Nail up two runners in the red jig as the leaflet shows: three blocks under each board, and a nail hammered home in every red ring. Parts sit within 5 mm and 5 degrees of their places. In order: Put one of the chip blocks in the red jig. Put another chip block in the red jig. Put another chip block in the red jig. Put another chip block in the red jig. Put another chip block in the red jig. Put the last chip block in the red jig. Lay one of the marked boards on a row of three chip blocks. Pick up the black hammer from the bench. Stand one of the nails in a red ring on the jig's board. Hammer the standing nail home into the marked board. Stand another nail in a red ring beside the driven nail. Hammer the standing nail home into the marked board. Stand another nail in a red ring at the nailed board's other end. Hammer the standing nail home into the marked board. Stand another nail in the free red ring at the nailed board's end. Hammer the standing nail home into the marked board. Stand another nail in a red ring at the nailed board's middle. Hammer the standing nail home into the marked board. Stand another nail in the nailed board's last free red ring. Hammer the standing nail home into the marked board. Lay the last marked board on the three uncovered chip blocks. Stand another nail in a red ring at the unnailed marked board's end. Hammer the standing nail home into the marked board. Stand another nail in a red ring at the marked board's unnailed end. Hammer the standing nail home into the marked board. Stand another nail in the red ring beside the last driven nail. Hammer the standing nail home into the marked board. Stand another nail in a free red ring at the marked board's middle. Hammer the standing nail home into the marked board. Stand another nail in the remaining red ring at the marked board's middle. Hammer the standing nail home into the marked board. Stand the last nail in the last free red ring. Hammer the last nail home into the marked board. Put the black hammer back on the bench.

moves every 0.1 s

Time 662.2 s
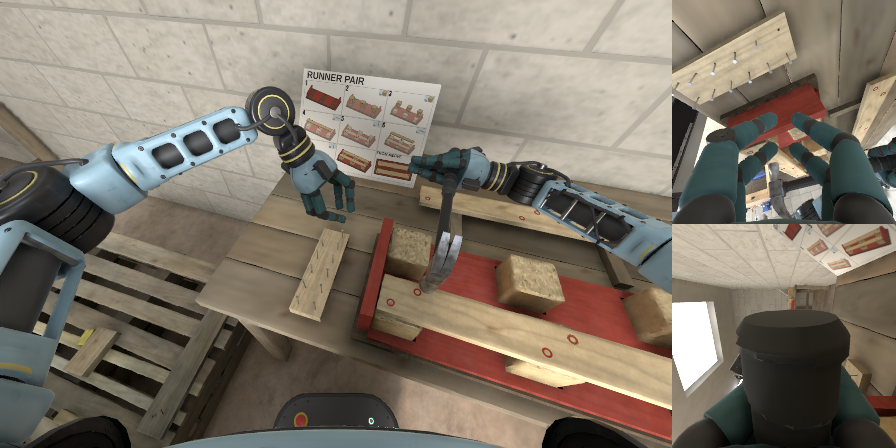C551 R547581365406499534499600502000t519521628i519530641m481513640r481488640e616564274 L500591335549586486557479579013t519515631i519486631m481486631r481514631e413554296 E500550

R501472499485501505500i500443481 L475514508489480505500
R502459499479501506500i500442480m500488497 L476514508490481505500
R502450499474501508500i500443481m500487497 L475514509490481505500
R502449499473501508500i500442480 L476513508490481505500
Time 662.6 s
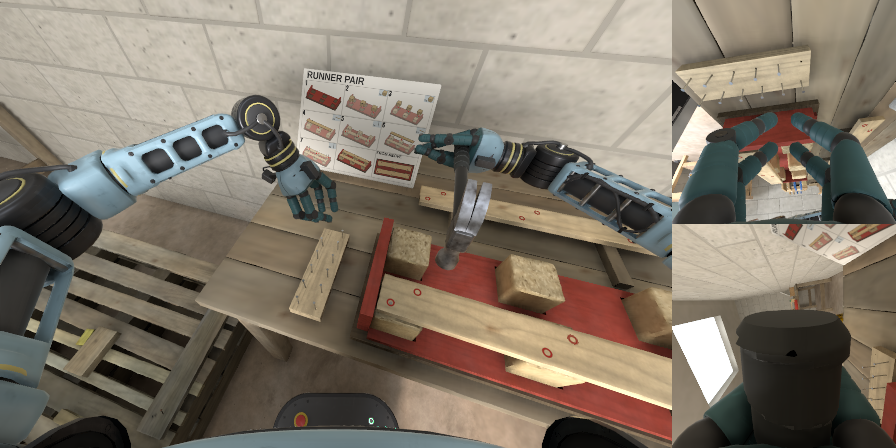C551 R547568366406499535492598482000t519521628i519530641m481510640r481488640e618560272 L492597339548587487538494592013t519515631i519486631m481486631r481514631e409555295 E500550

R501463499479501506500i500443481m500491498 L482510505493486504500
Ri500442480
R500494499i500443481 L497501500499498501500
Ri500442480m500492498
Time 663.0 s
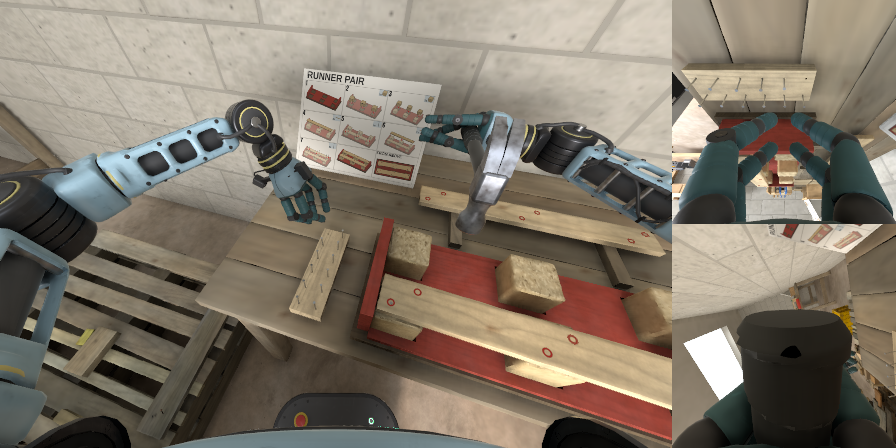C551 R548561366407500536489595471000t519521628i519530641m481511640r481488640e619556271 L488599340547587487529499596013t519515631i519486631m481486631r481514631e407555294 E500550

Ri500443481m500492498
Ri500442480
R498498498495500500500i500443481m500491498
Ri500442480
Ri500443481
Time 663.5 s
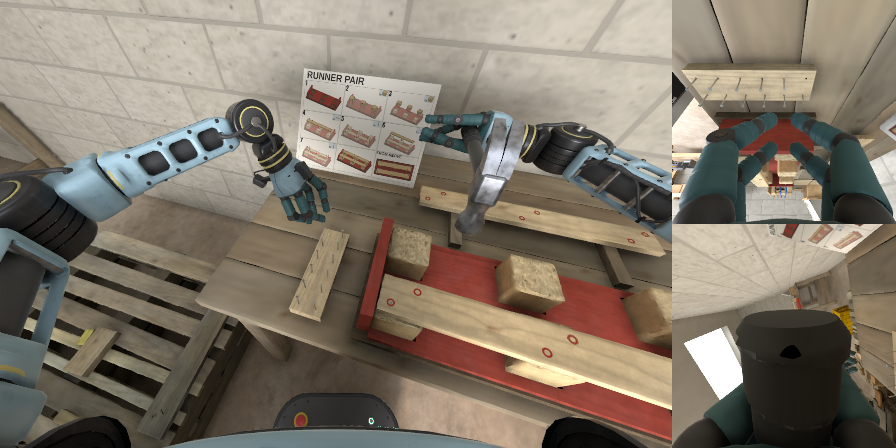C551 R548561366407500536488595471000t519521628i519530641m481511640r481488640e618556271 L488599340547587487529499596013t519515631i519486631m481486631r481514631e408555294 E500550

Ri500442480
Ri500443481m500491498
Ri500442480 L498506499
Ri500443481m500491498 L497514499
Ri500442480 L495529500
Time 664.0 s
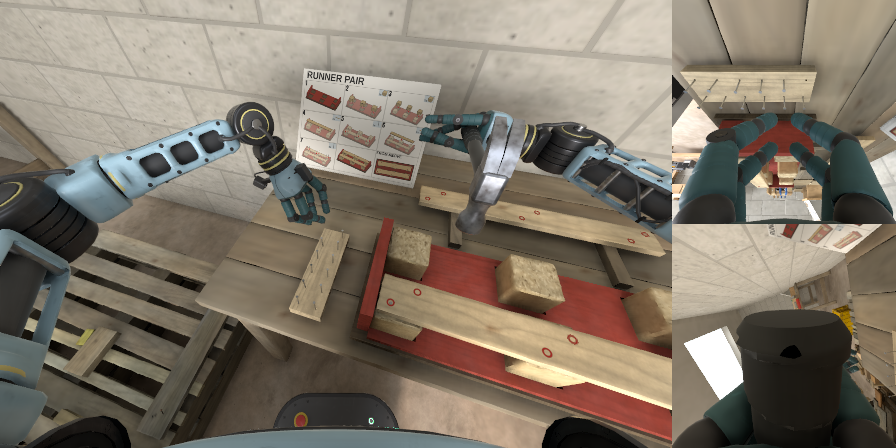C551 R548561366407500536488595471000t519521628i519530641m481511640r481488640e618556271 L488601340547587487529499596013t519515631i519486631m481486631r481514631e407556294 E500550

Ri500443481 L493541500
Ri500442480 L493547500
Ri500443481 L494544500
Ri500442480 L496536500
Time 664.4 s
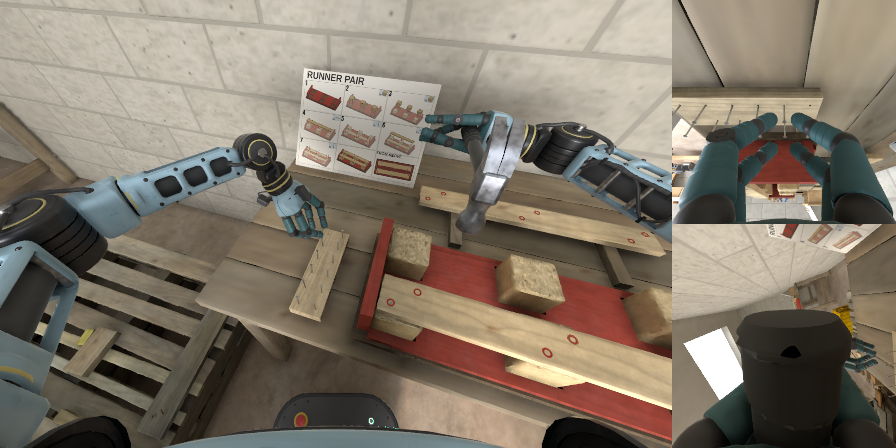C551 R548561366407500536488595471000t519521628i519530641m481511640r481488640e618556271 L486614341547587486529500596013t519515631i519485631m481486631r481514631e407562293 E500550

Ri500443481 L498529499
Ri500442480m500492497 L499524499
Ri500443481 L499522498
Ri500442480m500491497 L499515499
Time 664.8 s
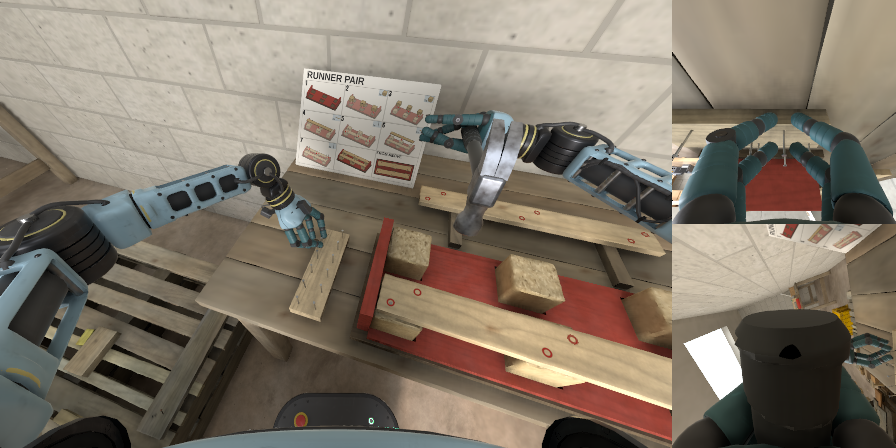C551 R548561366407500536488595471000t519521628i519530641m481510639r481488640e618556271 L486625341547587486529500596013t519515631i519485631m481486631r481514631e408566292 E500550

Ri500443481m500491497
Ri500442480 L499502499
Ri500443481m500492498
Ri500442480m500494499
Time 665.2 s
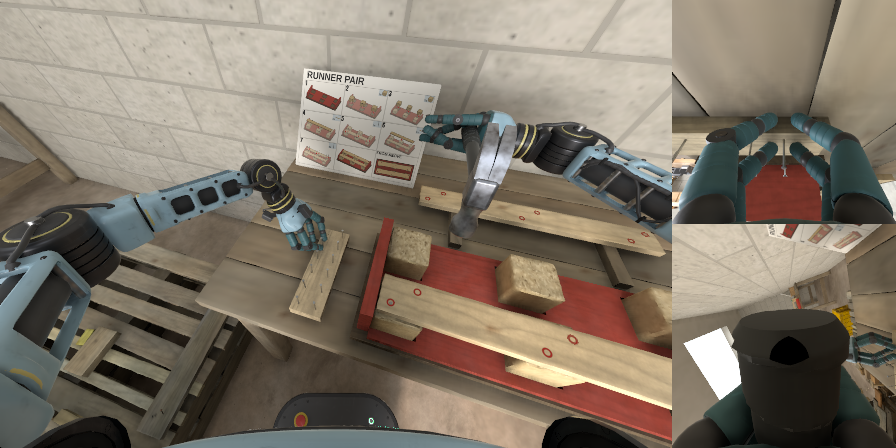C551 R548561366407500536489595471000t519521628i519530641m481507638r481488640e618556271 L486628341547587487529499596013t519515631i519485631m481486631r481514631e409567292 E500550

Ri500443481
Ri500442480m500494499
Ri500443481
Ri500442480
Ri500443481
Ri500442480
Ri500443481
Ri500442480m500492499
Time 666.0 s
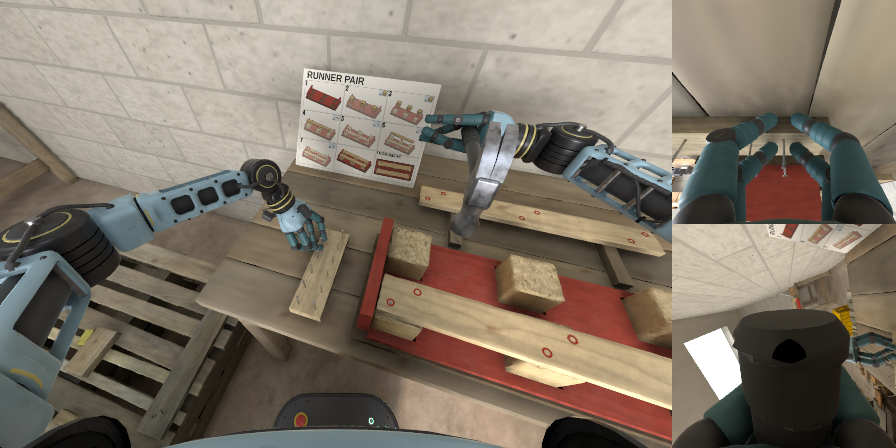C551 R548561366407500536488595471000t519521628i519530641m481509639r481488640e618556271 L486628341547587487529499596013t519515631i519485631m481486631r481514631e409567292 E500550

Ri500443481
Ri500442480 Lt500498500i500502500m500502500r500499500
Ri500443481m500493499 Lt500495500i500504500m500504500r500496500
R499498498495500500500i500442480m500494499 Li500504500m500504500
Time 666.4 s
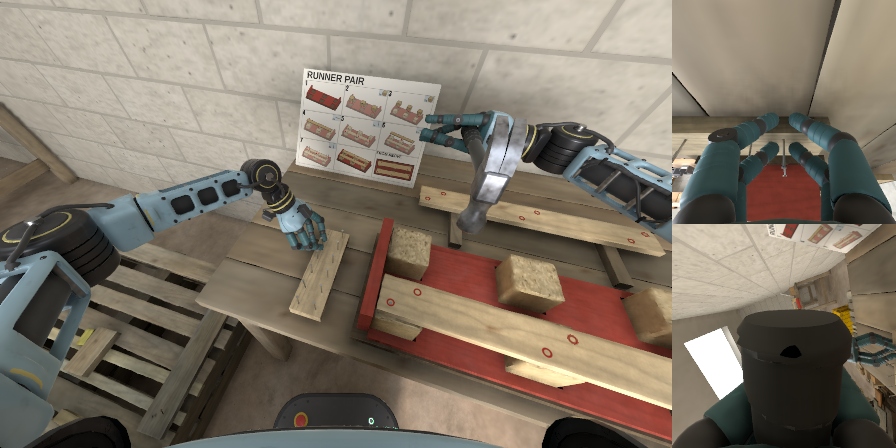C551 R548561366407500536488595471000t519521628i519530641m481513640r481488640e618556271 L486628341547587487529499596008t519512631i519488631m481488631r481512631e409567292 E500550

Ri500443481 Lt500495500i500504500m500504500r500496500
Ri500442480 Lt500495500i500505500m500505500r500496500
Ri500443481 Lt500495500r500496500
Ri500442480 Lt500496500i500505500m500505500r500496500
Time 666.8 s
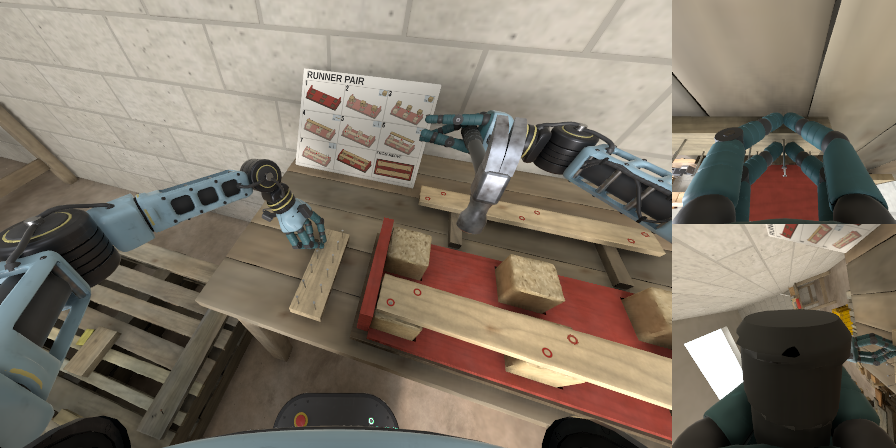C551 R548561366407500536488595470000t519521628i519530641m481514640r481488640e619556271 L486628341547587487529499596000t519506631i519492631m481492631r481509631e409567292 E500550

Ri500443481m500491498 Lt500499500i500501500m500501500r500499500
Ri500442480 Lt500499499i500502499m500502499r500498499
Ri500443481m500490498
Ri500442480m500488497
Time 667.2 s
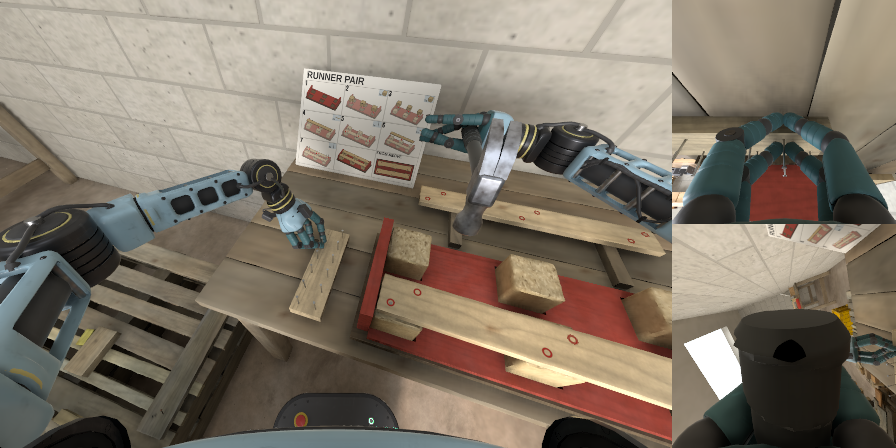C551 R548561366407500536488595470000t519521628i519530641m481513640r481488640e619556271 L486628341547587487529499596000t519506631i519492631m481492631r481508631e409567292 E500550

Ri500443481m500488497
Ri500442480m500488497
Ri500443481 L499497498
Ri500442480m500490497 L499494498
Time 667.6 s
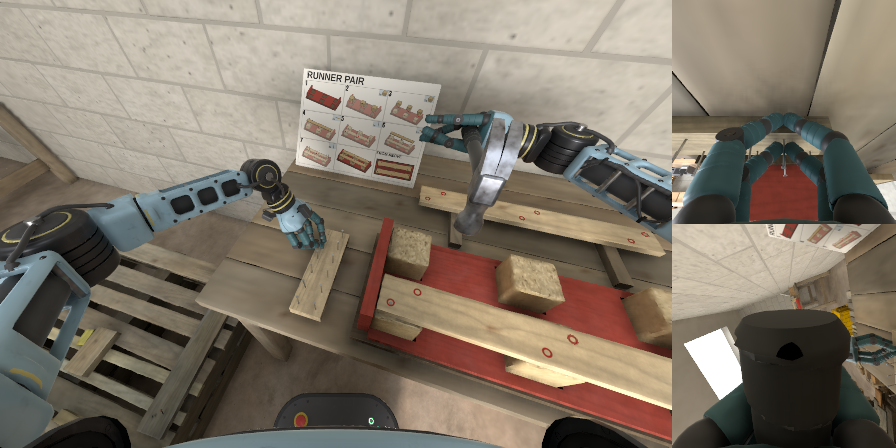C551 R548561366407500536488595470000t519521628i519530641m481509639r481488640e619556271 L486627341547587487529499596000t519506631i519492631m481492631r481508631e409567292 E500550

Ri500443481 L498489499
Ri500442480m500490497 L499484499
Ri500443481m500490498 L500476499
Ri500442480m500491498 L501468498
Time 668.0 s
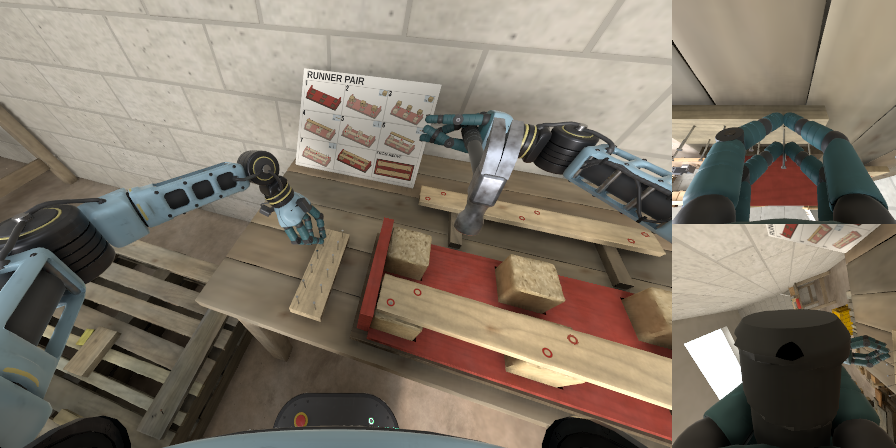C551 R548561366407500536489595470000t519521628i519530641m481507638r481488640e619556271 L486623341547588487529499596000t519506631i519492631m481492631r481508631e408565292 E500550

Ri500443481m500492498 L502456498
Ri500442480m500494499 L503446497e499475504
Ri500443481m500495499 L506442494
Ri500442480m500495499 L510444491
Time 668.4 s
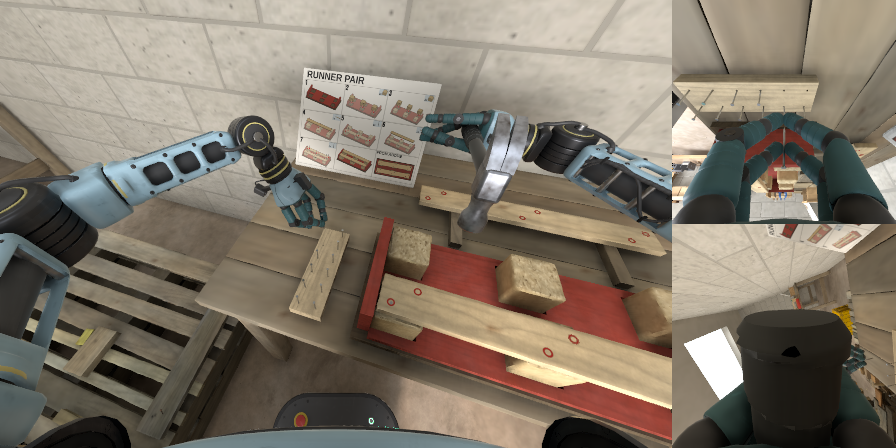C551 R548561366407500536488595470000t519521628i519530641m481512640r481488640e619556271 L488603340547588487529499596000t519506631i519492631m481492631r481508631e407557293 E500550

Ri500443481m500494499 L518456482
Ri500442480m500493499 L527470473500500501500
Ri500443481 L536484463500500502500
Ri500442480 L542493457500500502500
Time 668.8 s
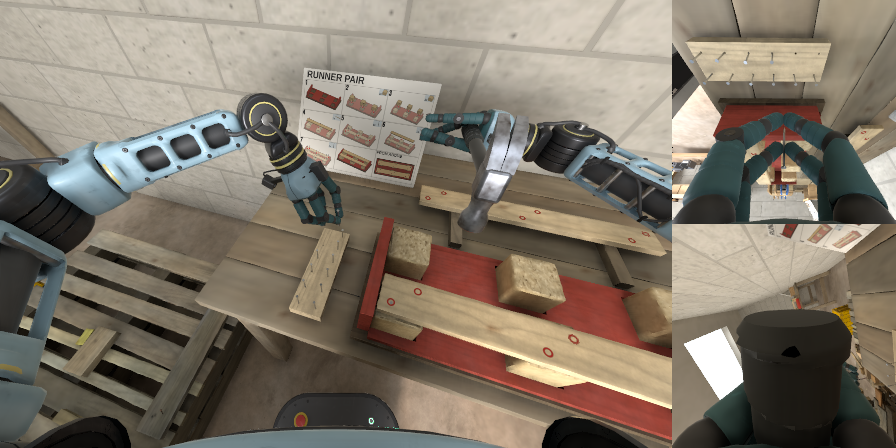C551 R548560366407500536488595470000t519521628i519530641m481514640r481488640e619556271 L496593333545588487528499596000t519506631i519492631m481492631r481508631e409552295 E500550

Ri500443481 L544498454500501502500
Ri500442480 L545499452
Ri500443481 L544499452500500502500
Ri500442480m500491498 L544499452
